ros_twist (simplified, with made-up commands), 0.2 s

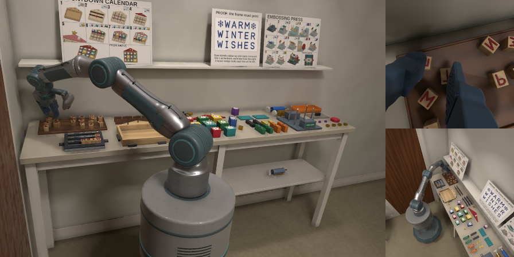R 588 572 63, 51 -7 -86, -30 -95 -10, 31. Base. Camera -867 211 609, 90 -21 -38, -19 -98 9

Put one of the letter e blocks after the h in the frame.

twist: {linear: {x: 0.110, y: 0.074, z: -0.011}, angular: {x: -0.37, y: -0.22, z: 0.33}}
gripper: {position: 0.031}
cmd_vel: {linear: {x: 0.000, y: 0.000}, angular: {z: 0.00}}
